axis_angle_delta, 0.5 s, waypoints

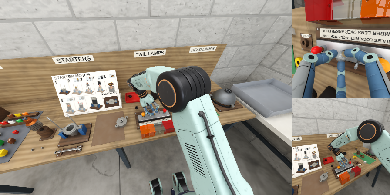R 464 48 74, -24 -42 -87, 43 76 -49, 19, tips 0 -18 146, 16 7 146, -15 9 145. Base. Camera 61 192 615, 71 -16 -69, -22 -98 0

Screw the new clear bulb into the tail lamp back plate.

position: 0.0 0.0 -0.2; rotation: -0.16 -0.88 -0.45 0.2; gripper: 2.9; thumb: 0.0 -0.5 0.0; index: 0.4 0.3 0.0; middle: -0.4 0.2 0.0
base: 0.0 0.0 0.0
